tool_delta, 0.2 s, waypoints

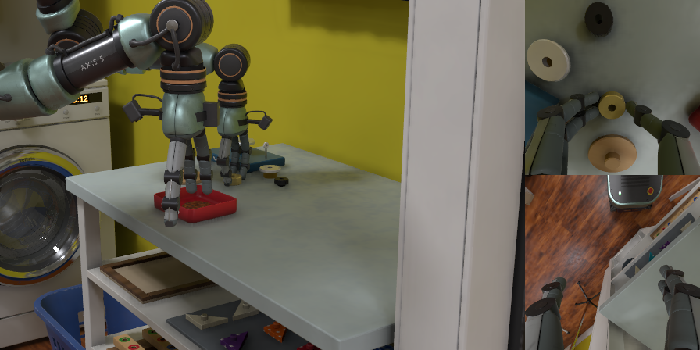R -103 344 1126, 0 100 0, 18 0 98, 126, tips 0 -75 146, 12 74 147, -12 74 147. L -62 484 1754, 0 100 0, -34 0 -94, 37, tips 0 27 145, 12 -27 147, -12 -26 147. Base. Camera 503, 0 27 96, 100 0 0

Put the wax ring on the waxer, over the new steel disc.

R500500500500500500500 L500500500500500500491t500495500i500505500m500505500 B500500500
